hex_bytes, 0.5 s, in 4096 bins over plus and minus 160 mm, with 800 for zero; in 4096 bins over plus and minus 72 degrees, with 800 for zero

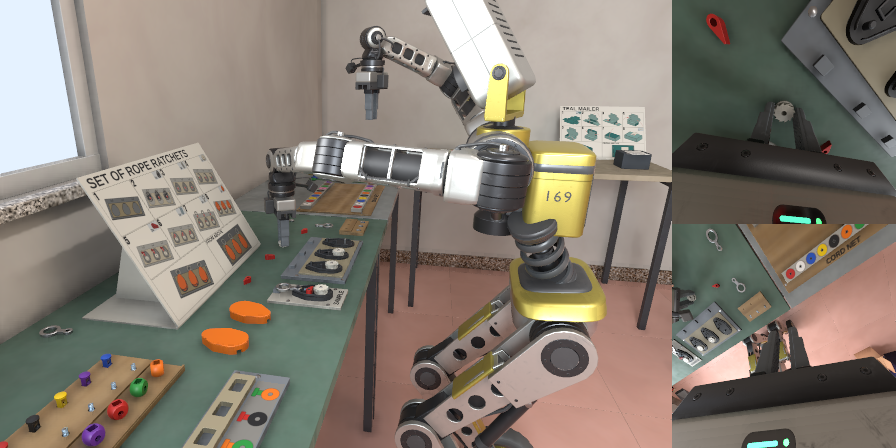R 103 111 1360, 0 100 0, 54 0 84, 15. L -137 408 1118, 0 100 0, 29 0 -96, 27. Base. Camera 425, 0 31 95, 100 0 0

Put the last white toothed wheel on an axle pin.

800800800800800800DDF87B83C60E8007FF816FF9800800800
